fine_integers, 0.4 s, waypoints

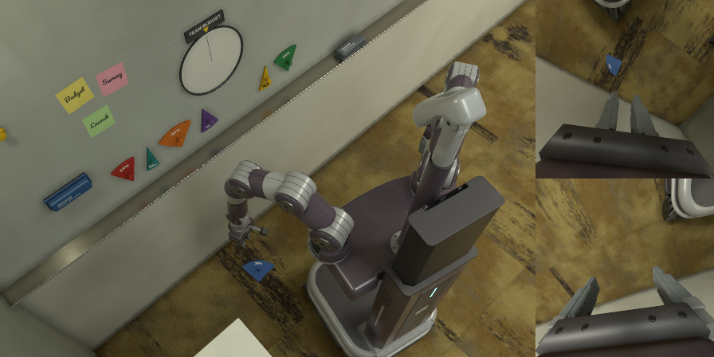R 296 -458 550, 0 0 -100, 0 100 0, 94. L 344 361 500, 1 0 -100, -51 86 0, 24. Base. Camera -430 583 2237, 47 -21 -86, -49 -87 -6
29562,-45796,55015,2,-31395,-22,9400,34405,36129,50008,-8376,30205,-36,2423,0,0,0

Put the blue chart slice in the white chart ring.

29573,-45775,44858,0,-31398,-14,9400,34398,36138,39898,-8372,30204,-42,2423,4,20,0
